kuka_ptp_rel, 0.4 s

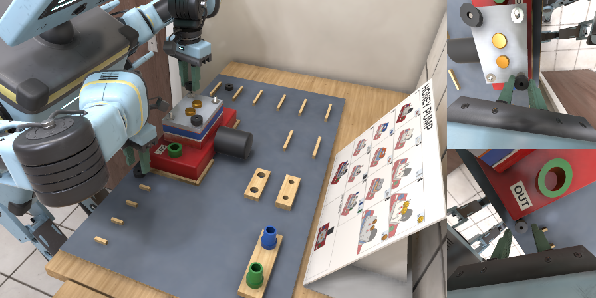R joints 133 12 -96 131 -80 78 41, 276 -10 49, 0 0 -100, 97 -24 0, 42. L joints 152 58 -95 139 120 -92 155, 308 218 160, 0 0 -100, -96 28 0, 28. Torso joints 397. Base. Camera 714 -551 626, -29 73 -62, 92 38 1

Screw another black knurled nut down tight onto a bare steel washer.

L: PTP_REL {A1 -0.45, A2 -0.06, A3 -0.24, A4 0.09, A5 -0.62, A6 0.29, A7 0.03}
L: GRIP(20.3)
